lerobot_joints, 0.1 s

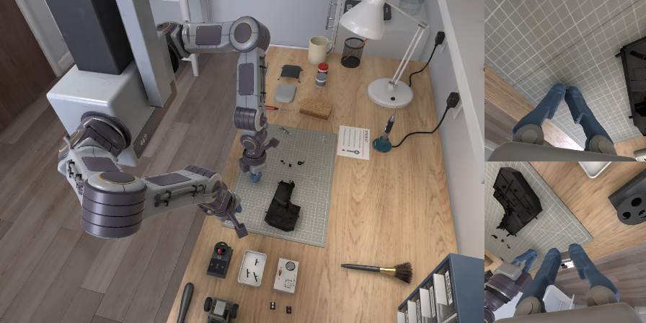R joints 127 40 35 131 30 1 19, 320 -142 103, 14 35 -93, -46 -80 -37, 10. L joints 109 -3 44 101 41 -10 52, 332 46 23, 0 0 -100, 66 -75 0, 1. Torso joints 589. Base. Camera 493 -599 879, -19 62 -76, 97 25 -4
{"right_j1.pos": 126.6, "right_j2.pos": 40.1, "right_j3.pos": 35.5, "right_j4.pos": 131.2, "right_j5.pos": 29.6, "right_j6.pos": 0.7, "right_j7.pos": 18.8, "right_grip.pos": 15, "left_j1.pos": 108.7, "left_j2.pos": -3.1, "left_j3.pos": 43.8, "left_j4.pos": 101.2, "left_j5.pos": 40.9, "left_j6.pos": -10.3, "left_j7.pos": 52.2, "left_grip.pos": 1, "t1.pos": 589.5, "forward.pos": 0.0, "left.pos": 0.0, "turn_left.pos": 0.0}

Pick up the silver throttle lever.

{"right_j1.pos": 126.5, "right_j2.pos": 40.0, "right_j3.pos": 35.5, "right_j4.pos": 131.2, "right_j5.pos": 29.6, "right_j6.pos": 0.8, "right_j7.pos": 18.8, "right_grip.pos": 0, "left_j1.pos": 109.3, "left_j2.pos": -0.8, "left_j3.pos": 44.0, "left_j4.pos": 102.9, "left_j5.pos": 39.3, "left_j6.pos": -9.4, "left_j7.pos": 48.5, "left_grip.pos": 0, "t1.pos": 589.6, "forward.pos": 0.0, "left.pos": 0.0, "turn_left.pos": 0.0}
